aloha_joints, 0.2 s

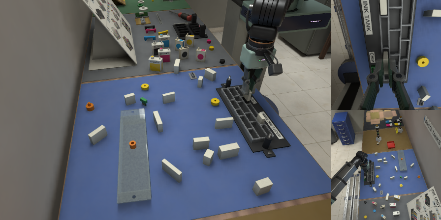R joints 37 95 98 113 0 -95 -37, 586 -401 65, 0 0 -100, 1 -100 0, 7. Torso joints 567. Base. Camera 1093 -734 480, -74 11 -66, 17 98 -2
[0.644, 1.657, 0.098, 0.113, 0.003, -1.653, -0.650, 0.08, 0.567, 0.000, 0.000, 0.000]

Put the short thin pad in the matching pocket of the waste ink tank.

[0.643, 1.633, 0.098, 0.112, 0.002, -1.630, -0.650, 0.06, 0.567, 0.000, 0.000, 0.000]
